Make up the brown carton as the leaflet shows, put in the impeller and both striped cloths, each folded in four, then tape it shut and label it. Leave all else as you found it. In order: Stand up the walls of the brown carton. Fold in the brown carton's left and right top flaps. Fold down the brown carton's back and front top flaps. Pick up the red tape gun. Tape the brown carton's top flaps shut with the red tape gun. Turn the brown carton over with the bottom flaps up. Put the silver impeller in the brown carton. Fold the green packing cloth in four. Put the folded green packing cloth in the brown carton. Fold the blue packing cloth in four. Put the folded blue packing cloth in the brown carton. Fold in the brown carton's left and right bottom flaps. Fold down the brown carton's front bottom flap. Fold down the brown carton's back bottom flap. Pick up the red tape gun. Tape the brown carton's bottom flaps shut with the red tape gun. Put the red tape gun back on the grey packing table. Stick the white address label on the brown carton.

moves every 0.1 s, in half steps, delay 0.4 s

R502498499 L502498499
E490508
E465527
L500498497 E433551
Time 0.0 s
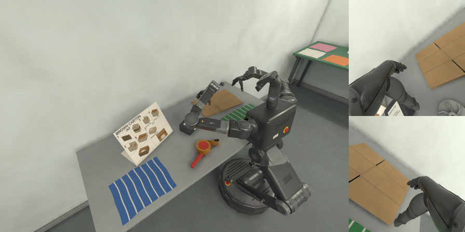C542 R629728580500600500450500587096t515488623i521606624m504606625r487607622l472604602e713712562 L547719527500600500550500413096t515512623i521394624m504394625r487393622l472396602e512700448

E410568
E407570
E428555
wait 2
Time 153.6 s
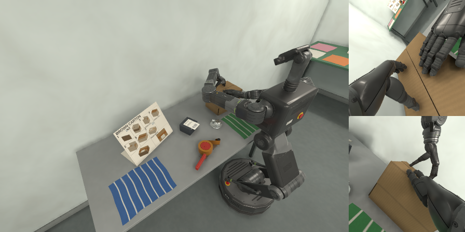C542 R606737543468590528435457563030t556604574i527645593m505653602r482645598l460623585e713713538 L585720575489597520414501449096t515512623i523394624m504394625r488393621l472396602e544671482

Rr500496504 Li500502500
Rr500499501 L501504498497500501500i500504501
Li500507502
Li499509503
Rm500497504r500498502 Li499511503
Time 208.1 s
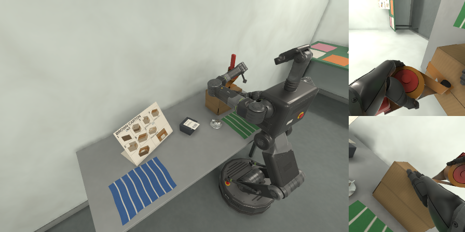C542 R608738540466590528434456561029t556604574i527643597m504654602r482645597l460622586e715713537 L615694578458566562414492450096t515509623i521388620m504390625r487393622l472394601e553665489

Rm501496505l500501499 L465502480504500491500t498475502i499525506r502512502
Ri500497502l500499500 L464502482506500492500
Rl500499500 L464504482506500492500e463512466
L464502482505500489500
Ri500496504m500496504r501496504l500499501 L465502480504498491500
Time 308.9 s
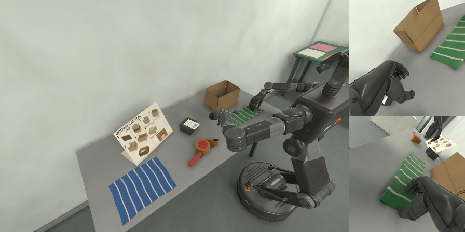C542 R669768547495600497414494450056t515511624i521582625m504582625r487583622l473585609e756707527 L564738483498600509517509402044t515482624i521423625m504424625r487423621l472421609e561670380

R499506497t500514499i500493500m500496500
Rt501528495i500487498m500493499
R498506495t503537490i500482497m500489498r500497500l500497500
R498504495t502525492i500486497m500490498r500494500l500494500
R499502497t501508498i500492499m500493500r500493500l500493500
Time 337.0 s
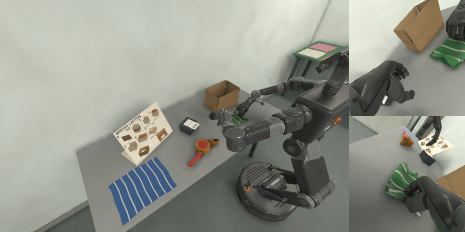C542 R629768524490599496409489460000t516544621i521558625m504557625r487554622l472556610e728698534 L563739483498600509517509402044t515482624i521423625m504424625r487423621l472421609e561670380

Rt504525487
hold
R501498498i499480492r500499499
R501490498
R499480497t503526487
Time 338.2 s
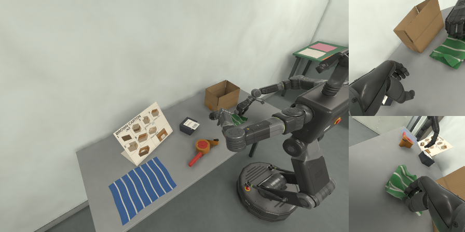C542 R628764524490599496409489460000t516544622i521559626m504556625r487552621l472554610e728695535 L563739483498600509517509402044t515482624i521423625m504424625r487423621l472421609e561670380

R483460490500498500500t503525486
R483462490500498500500i493483492r500499500
R483462490
R483462490500498500500
R483460490500498500500i491484493
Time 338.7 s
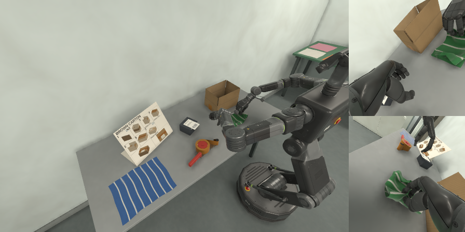C542 R625757522490599496409489459000t515546621i527555625m504556625r487551622l472553610e726692536 L563739483498600509517509402044t515482624i521423625m504424625r487423621l472421609e561670380

R484462491500496500500
R483460490e480476503
R483456490499498502500i498480491e480474503
R481450489499498502500
R481448489498496503500m501489495
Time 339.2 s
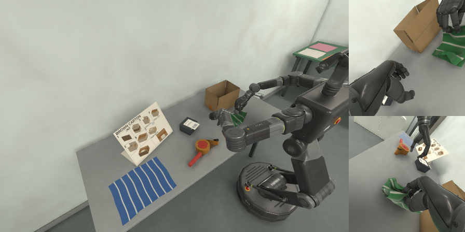C542 R620748520490599495410489457000t515546621i526555625m504556625r487550622l472552609e722688537 L563739483498600509517509402044t515482624i521423625m504424625r487423621l472421609e561670380

R479446488498496503500i493483492
R479446488498496503500
R483446490498496503500i491485493
R493442496
R507440504500496504500t505524487i493484492e505470507
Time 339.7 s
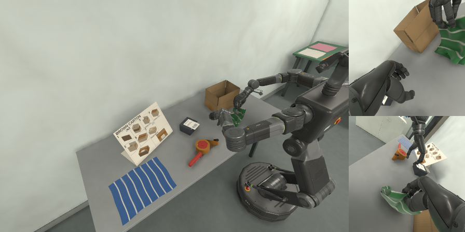C542 R615737518490599494411488455000t515547621i528553625m504557626r487550622l472552609e718682537 L563739483498600509517509402044t515482624i521423625m504424625r487423621l472421609e561670380

R515438511i497481491
R518438513498496503500l501499500
R516438512496496502500
R515442511498496503500
R510460506
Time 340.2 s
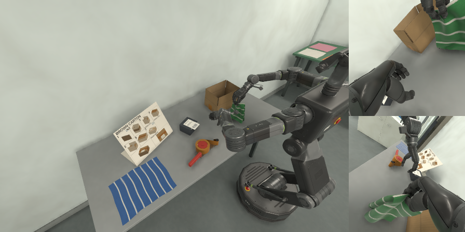C542 R612724516487599493413485453000t512548620i523555625m503558626r487550622l472552609e716677538 L563739483498600509517509402044t515482624i521423625m504424625r487423621l472421609e561670380

hold
hold
hold
hold
hold
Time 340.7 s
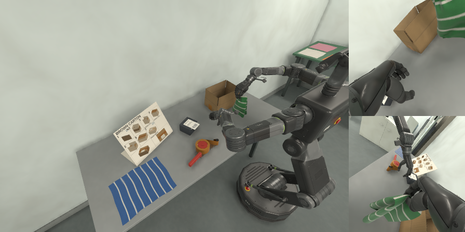C542 R615711519485598492415482451000t509548620i519556625m502559627r487550622l473551609e719672539 L563739483498600509517509402044t515482624i521423625m504424625r487423621l472421609e561670380

hold
hold
hold
hold
hold
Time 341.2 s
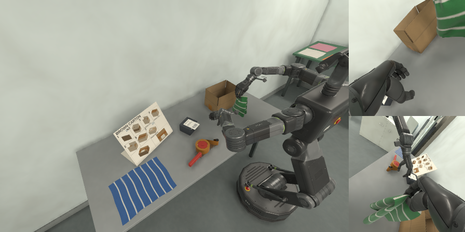C542 R615711519485598491415482451000t509548620i519556625m502559627r487550622l473551609e719672539 L563739483498600509517509402044t515482624i521423625m504424625r487423621l472421609e561670380

hold
hold
hold
hold
hold
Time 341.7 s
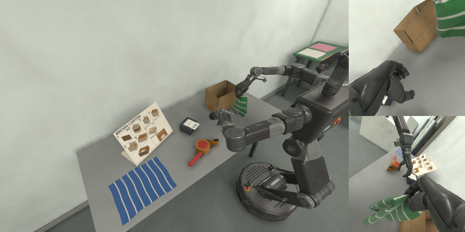C542 R615711519485598491415482451000t509548620i519556625m502559627r487550622l473551609e719672539 L563739483498600509517509402044t515482624i521423625m504424625r487423621l472421609e561670380

hold
hold
hold
R513478510499500502500
R522460517
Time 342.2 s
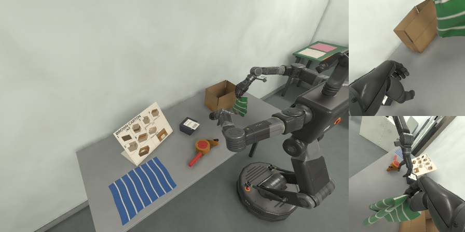C542 R615711519485598491415482451000t509548620i519556625m502559627r487550622l473551609e719672539 L563739483498600509517509402044t515482624i521423625m504424625r487423621l472421609e561670380

R528446523499500502500
R528446520499500502500e525474505
R528444520498500503500
R528446520
R528446520
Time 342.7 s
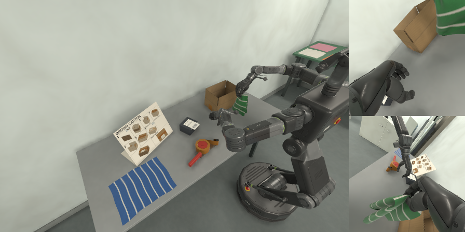C542 R616707521484598491415482451000t509548620i519556625m502559627r487550622l473551609e721671540 L563739483498600509517509402044t515482624i521423625m504424625r487423621l472421609e561670380

R528448523499500502500
R533450530
R537456540498500503500
R540456543
R541458546e522484501
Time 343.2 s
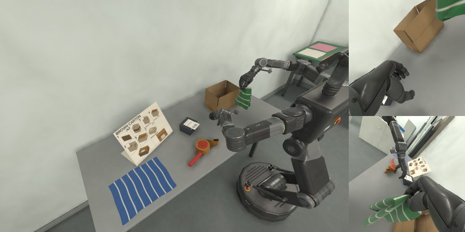C542 R623695526482598490415480451000t509548620i519556625m502559627r487550622l473551609e726666541 L563739483498600509517509402044t515482624i521423625m504424625r487423621l472421609e561670380

R541458546499500502500e525480500
R542458544 Le499496502
R542458544499500502500
R542454544498500503500 L503494499500500500500
R541458546
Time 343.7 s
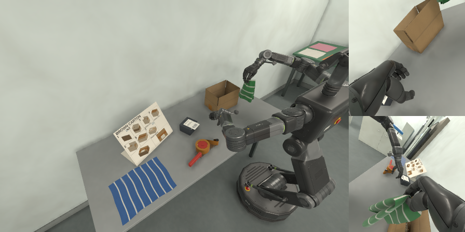C542 R631684535480597489416477451000t509548620i519556625m502559627r487550622l473551609e732663541 L564739483498600509517509402044t515482624i521423625m504424625r487423621l472421609e561670380

R541458546 L503498499
R542458544499500502500
R539460541
R526472526499500502500
hold
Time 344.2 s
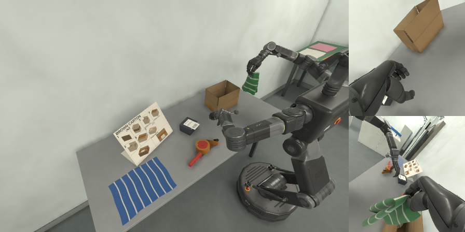C542 R640674547478597488416475452000t509548620i519556625m502559627r487550622l473551609e737659541 L564739483498600509517509402044t515482624i521423625m504424625r487423621l472421609e561669380

R504498500
hold
hold
hold
B505506500
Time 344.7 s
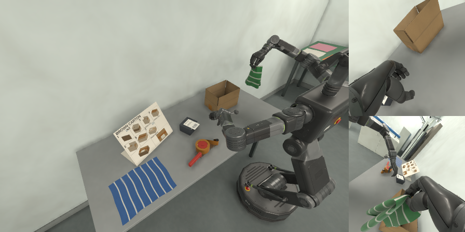C542 R646667555477596487416474452000t509548620i519556625m502559627r487550622l473551609e738656541 L563738483498600509517509402044t515482624i521423625m504424625r487423621l472421609e561669380

B514515500
B524526500
B532535500
B539542500
B542545500
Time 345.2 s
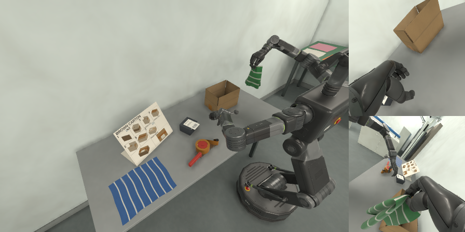C542 R646667555477596487416474452000t509548620i519556625m502559627r487550622l473551609e737656541 L563738483498600509517509402044t515482624i521423625m504424625r487423621l472421609e560669380

B542545500
B539543500
B534537500
B527529500
B518519500
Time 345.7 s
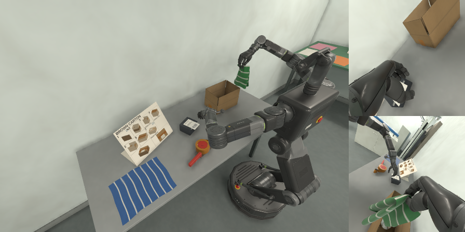C542 R621667560478597487416474452000t509548620i519556625m502559627r487550622l473551609e712656547 L538739489498600509517509402044t515482624i521423625m504424625r487423621l472421609e536669386

hold
hold
hold
hold
hold
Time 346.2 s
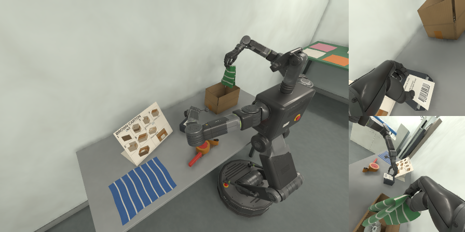C542 R597667566478597487416474452000t509548620i519556625m502559627r487550622l473551609e690656552 L514739494499600509517509402044t515482624i521423625m504424625r487423621l472421609e513669391

hold
hold
hold
hold
hold
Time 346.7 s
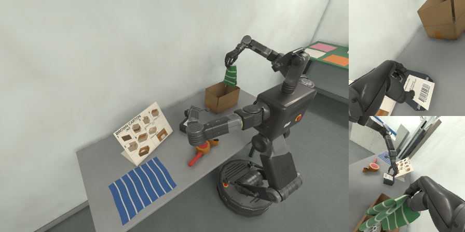C542 R599667566477596487416474452000t509548620i519556625m502559627r487550622l473551609e689656552 L515738494498600509517509402044t515482624i521423625m504424625r487423621l472421609e513669391

R503498499 E496491
E486472
E477455
E476452
L503498499
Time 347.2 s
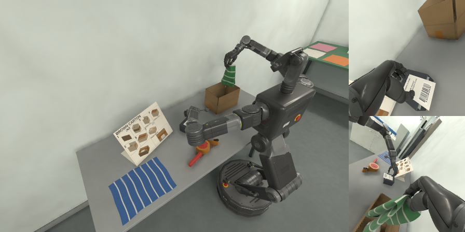C542 R598667566477597487416474452000t509548620i519556625m502559627r487550622l473551609e689656552 L515738494498600509517509402044t515482624i521423625m504424625r487423621l472421609e512669391

hold
hold
hold
hold
hold
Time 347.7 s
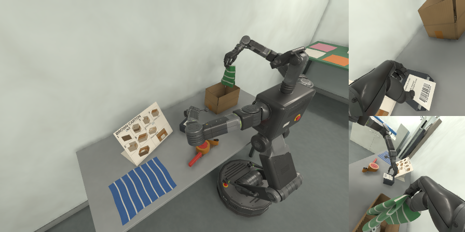C542 R598667566477597487416474452000t509548620i519556625m502559627r487550622l473551609e689656552 L515739494498600509517509402044t515482624i521423625m504424625r487423621l472421609e512669391

hold
hold
hold
hold
hold
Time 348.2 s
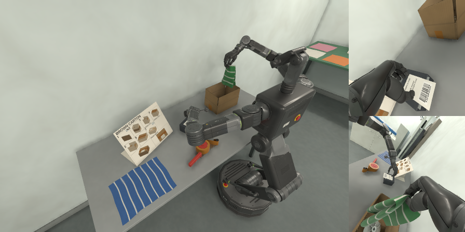C542 R598667566477597487416474452000t509548620i519556625m502559627r487550622l473551609e689656552 L515739494498600509517509402044t515482624i521423625m504424625r487423621l472421609e512669391

hold
hold
hold
hold
hold
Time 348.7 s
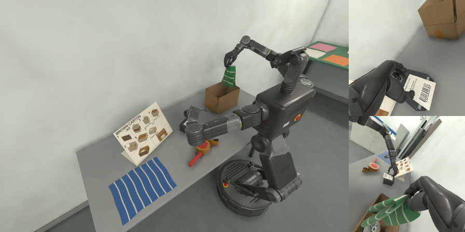C542 R598667566477597487416474452000t509548620i519556625m502559627r487550622l473551609e689656552 L515739494498600509517509402044t515482624i521423625m504424625r487423621l472421609e512669391

hold
hold
hold
hold
hold
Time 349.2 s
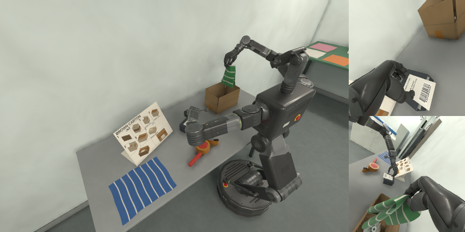C542 R598667566477597487416474452000t509548620i519556625m502559627r487550622l473551609e689656552 L515739494498600509517509402044t515482624i521423625m504424625r487423621l472421609e512669391

hold
hold
hold
hold
R504498502
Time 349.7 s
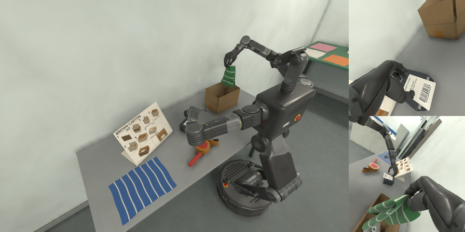C542 R598667566477597487416474452000t509548620i519556625m502559627r487550622l473551609e689656552 L515739494498600509517509402044t515482624i521423625m504424625r487423621l472421609e512669391

R509500515501500498500
R515504531502500496500
R519506541504500495500
R521506542
R521506542503500497500
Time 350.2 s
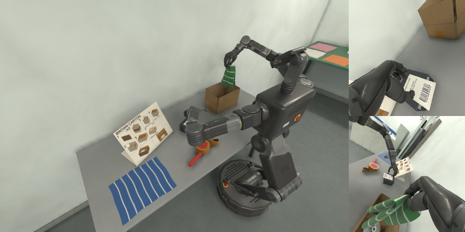C542 R598667566477597487416474452000t509548620i519556625m502559627r487550622l473551609e689656552 L515739494498600509517509402044t515482624i521423625m504424625r487423621l472421609e512669391

R520508539504500495500
R514518528504500495500
R510528513502500495500
R507538503502500495500
R508540501504500495500
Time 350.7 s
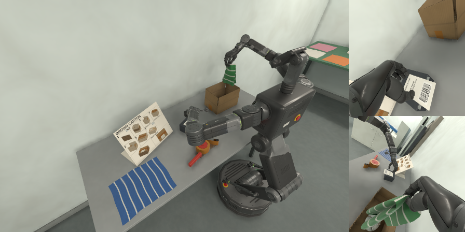C542 R601669575480597489416477451000t509548620i519556625m502559627r487550622l473551609e686656552 L515739494498600509517509402044t515482624i521423625m504424625r487423621l472421609e512669391

R510540502503500497500
R510538502502500496500e513512499
R508540501502500496500
R508538501504500495500
R512540503
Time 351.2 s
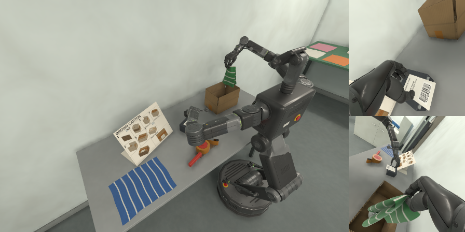C542 R603676580485598491415482451000t509548620i519556625m502559627r487550622l473551609e686658553 L515739494498600509517509402044t515482624i521423625m504424625r487423621l472421609e512669391

R516538507502500495500
R522540510
R522538510502500495500
R522540510
R520538509504500495500
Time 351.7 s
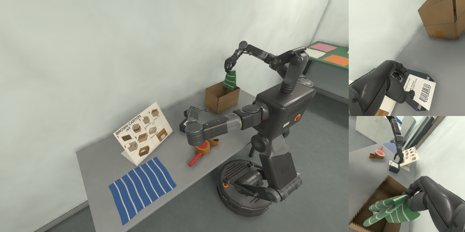C542 R605686580488599494414486450000t509548620i519556625m502559627r487550622l473551609e688661553 L515739494498600509517509402044t515482624i521423625m504424625r487423621l472421609e512669391

R522538510504500495500
R520538509
R522538510502500496500e508506501
R520540509502500495500e510510498
R516538507504500495500e510510498
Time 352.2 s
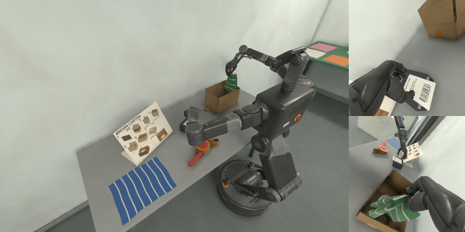C542 R610697583492600495414490450000t509548620i519556625m502559627r487550622l473551609e691666553 L515739494498600509517509402044t515482624i521423625m504424625r487423621l472421609e512669391

R510540502503500497500
R507542503503500497500
R508544501502500495500
R507542503502500495500
R508538501502500495500
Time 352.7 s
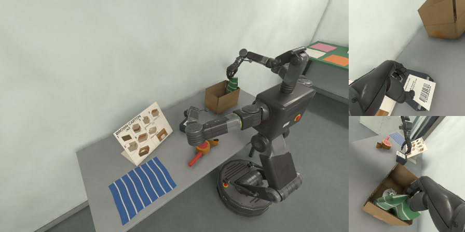C542 R614707586496600498413495450000t509548620i519556625m502559627r487550622l473551609e693669552 L515739494498600509517509402044t515482624i521423625m504424625r487423621l472421609e512669391

R504526500
hold
hold
hold
hold
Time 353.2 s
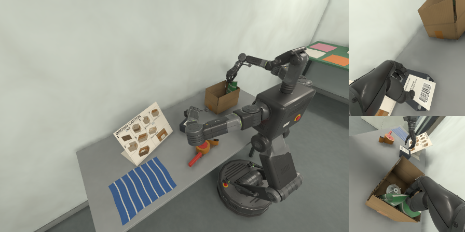C542 R616717587500600500413499450000t509548620i519556625m502559627r487550622l473551609e693673552 L515739494498600509517509402044t515482624i521423625m504424625r487423621l472421609e512669391

hold
R500506500
R498514499
R496520498
R496518498
R492518494
R489516491
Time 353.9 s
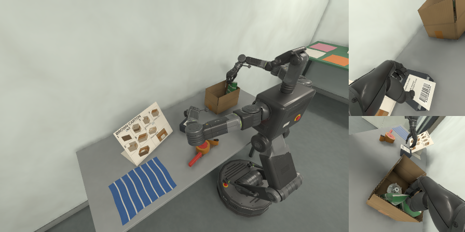C542 R616719587500600500413500450000t509548620i519556625m502559627r487550622l473551609e693674552 L515739494498600509517509402044t515482624i521423625m504424625r487423621l472421609e512669391

R483516488503500499500
R483516488
R483516488
R485518489501500498500
R485516489
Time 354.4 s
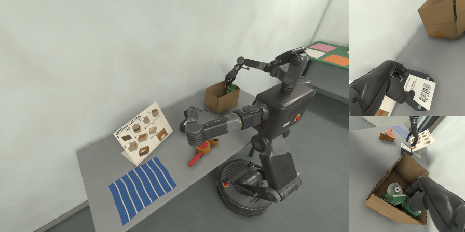C542 R614724586500600500413500450000t509548620i519556625m502559627r487550622l473551609e692676552 L515739494498600509517509402044t515482624i521423625m504424625r487423621l472421609e512669391

R483514488e487500501
R483512488501500498500
R483512488
R483514488503500499500
R482514487
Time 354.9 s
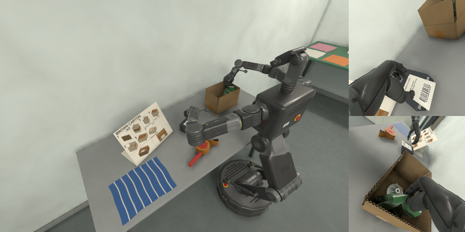C542 R609729583502600501413502450000t509548620i519556625m502559627r487550622l473551609e689678552 L515739494498600509517509402044t515482624i521423625m504424625r487423621l472421609e512669391

R482512487501500498500
R483514488501500498500
R483514488
R483514488503500499500
R485512489
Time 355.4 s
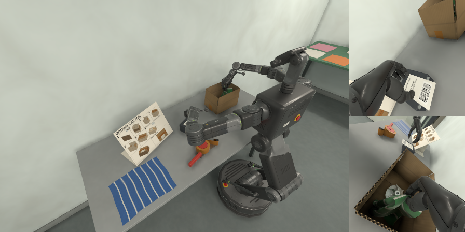C542 R604732581503600502413503450000t509548620i519556625m502559627r487550622l473551609e686679551 L515739494498600509517509402044t515482624i521423625m504424625r487423621l472421609e512669391

R485512489502500496500
R485512489502500496500
R485512489502500496500
R485514489503500497500
R485514489503500497500
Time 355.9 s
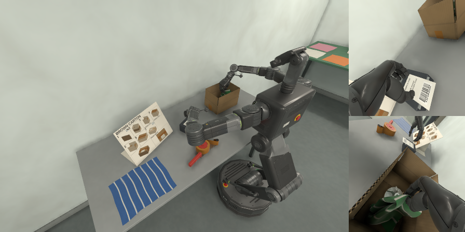C542 R600736578504600503413505450000t509548620i519556625m502559627r487550622l473551609e682680551 L515739494498600509517509402044t515482624i521423625m504424625r487423621l472421609e512669391

R487512490503500497500
R487510490
R491506491501500498500
R497502497
hold
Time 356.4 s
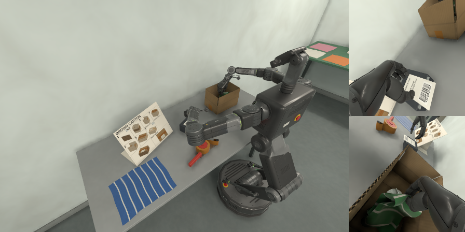C542 R596740575507600505414509450000t509548620i519556625m502559627r487550622l473551609e678682550 L515739494498600509517509402044t515482624i521423625m504424625r487423621l472421609e512669391

hold
hold
hold
R495504496
R489512491501500498500
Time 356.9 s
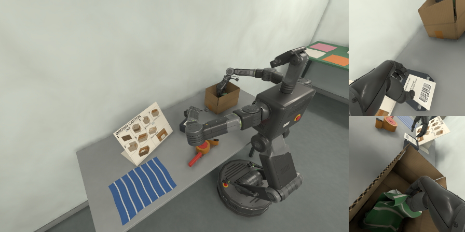C542 R594742574509599505414510450000t509548620i519556625m502559627r487550622l473551609e675682550 L515739494498600509517509402044t515482624i521423625m504424625r487423621l472421609e512669391

R482518487502500496500
R482518487503500497500e475500498
R482516487503500497500
R484516486503500497500
R483516488502500496500
R483516488502500496500
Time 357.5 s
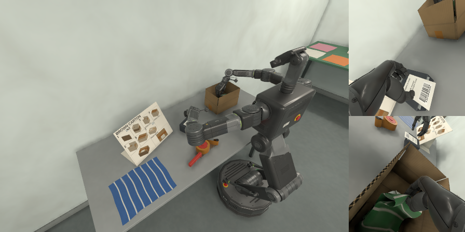C542 R591744573510599506414512450000t509548620i519556625m502559627r487550622l473551609e673683549 L515739494498600509517509402044t515482624i521423625m504424625r487423621l472421609e512669391

R482516487
R483516488
R485518489501500498500
R485516489
R483518488503500499500
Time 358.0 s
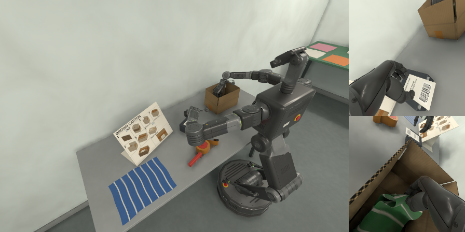C542 R586748570513599508414515451000t509548620i519556625m502559627r487550622l473551609e667684548 L515739494498600509517509402044t515482624i521423625m504424625r487423621l472421609e512669391

R485516489
hold
hold
hold
R500502500499500502500
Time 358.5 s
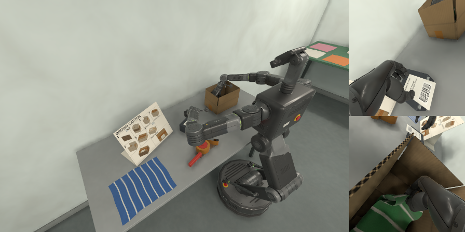C542 R582753568515599509415517451000t509548620i519556625m502559627r487550622l473551609e662686546 L515739494498600509517509402044t515482624i521423625m504424625r487423621l472421609e512669391

R498508499498500504500
R497510497498500504500
R497508497498500504500
R497504497498500504500
hold
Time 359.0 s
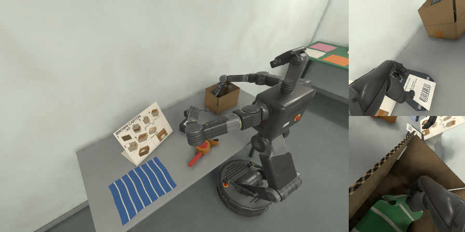C542 R581755567514599509415516451000t509548620i519556625m502559627r487550622l473551609e661687545 L515739494498600509517509402044t515482624i521423625m504424625r487423621l472421609e512669391

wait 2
Rt510523488
R502498501499500502500t509515493i501485494m502489495r500501500l499502500
Rt507499501i502496498m502495497r500506500l500505500
Rt506489504i502501500m502498498r500508500l500506500
R503498499499500502500t506484504i501506500m502502498r500510500l500510500
Rt506488503i500503500m501500499r500504500l500506500
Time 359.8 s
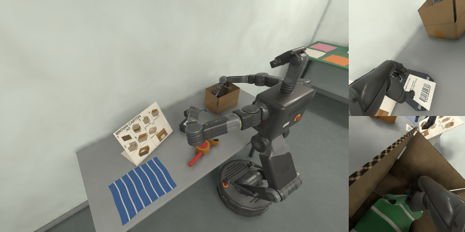C542 R580757566512599507414514451000t509548620i519556625m502559627r487550622l473551609e660689544 L515739494498600509517509402044t515482624i521423625m504424625r487423621l472421609e512669391

R504496500498500504500t502489501i500507500m500506500r500506500l500509500
Rt500497500i500502500m500502500r500502500l500503500
R504498500t499496500i500506500m500506500r500506500l500506500
R503498499499500502500i500504500
R504488500
